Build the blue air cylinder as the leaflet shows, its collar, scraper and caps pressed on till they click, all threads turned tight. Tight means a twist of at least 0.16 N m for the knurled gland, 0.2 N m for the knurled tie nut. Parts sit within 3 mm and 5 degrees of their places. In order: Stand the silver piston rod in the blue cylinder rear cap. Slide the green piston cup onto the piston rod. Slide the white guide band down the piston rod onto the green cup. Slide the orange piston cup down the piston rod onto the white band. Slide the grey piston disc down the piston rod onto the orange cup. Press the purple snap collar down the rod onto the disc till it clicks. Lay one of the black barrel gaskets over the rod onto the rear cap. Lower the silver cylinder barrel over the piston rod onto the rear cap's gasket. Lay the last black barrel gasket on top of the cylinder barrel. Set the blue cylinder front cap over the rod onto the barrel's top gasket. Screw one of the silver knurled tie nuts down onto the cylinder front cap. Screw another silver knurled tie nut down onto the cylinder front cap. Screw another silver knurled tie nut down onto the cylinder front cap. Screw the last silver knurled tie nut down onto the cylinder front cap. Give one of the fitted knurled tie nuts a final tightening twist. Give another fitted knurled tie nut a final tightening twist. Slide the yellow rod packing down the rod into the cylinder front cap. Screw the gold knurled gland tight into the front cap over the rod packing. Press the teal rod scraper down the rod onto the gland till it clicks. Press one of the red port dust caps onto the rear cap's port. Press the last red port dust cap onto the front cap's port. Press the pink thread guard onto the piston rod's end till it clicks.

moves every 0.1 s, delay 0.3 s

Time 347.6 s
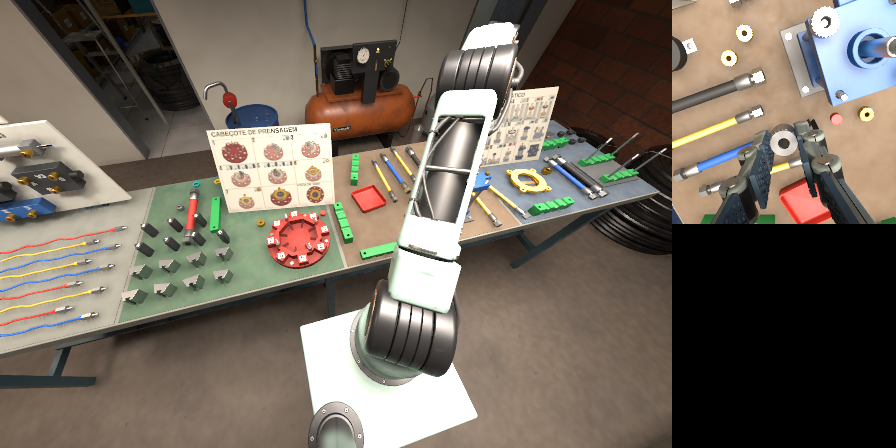C554 R601612414500600500527500404024e557540339

R528503460501492499500e503475482
R520507460500496499500
R511507465
R507506473
R505505480
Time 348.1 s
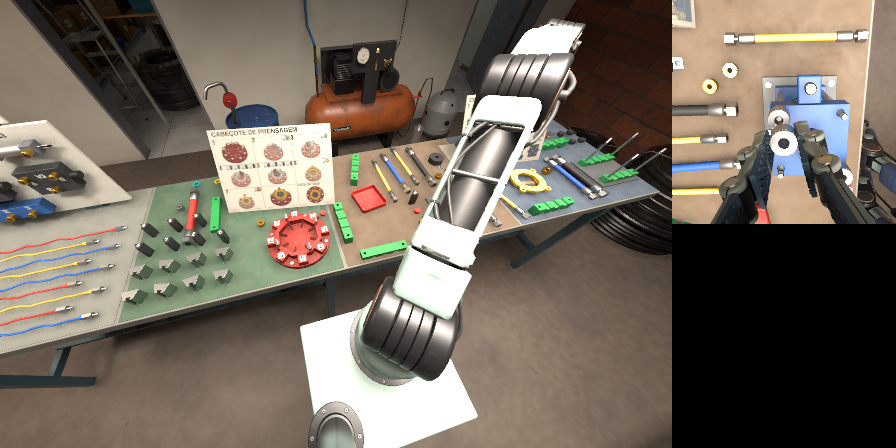C554 R621611397500600501550501413024e563533330

R504503488
R502501495
hold
R499500500
hold
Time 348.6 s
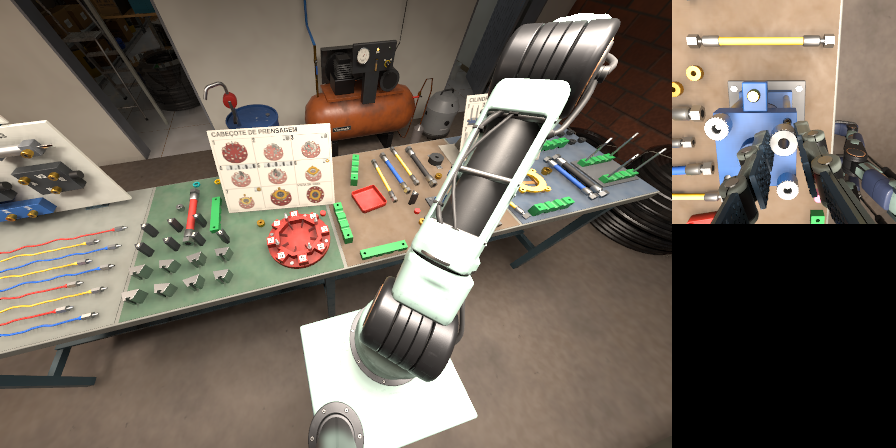C554 R625614385501600500550500413024e563527325

R500501500
R500505500
R500510500
R500510500
R500508500
